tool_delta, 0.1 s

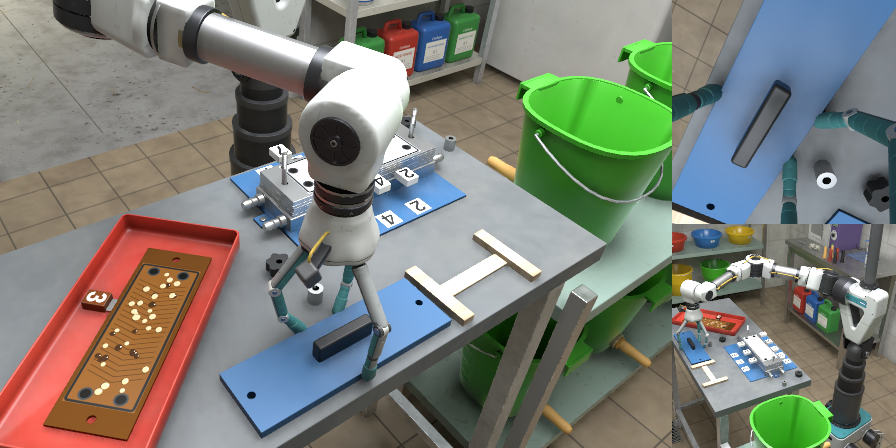R 31 575 493, 0 100 0, -61 0 79, 83, tips 0 -71 198, 23 25 197, -30 25 198. Base. Camera 587, 4 63 77, 100 -7 0

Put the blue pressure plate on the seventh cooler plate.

R500501499501500500485t500548496i499462494m502469495 B500500500
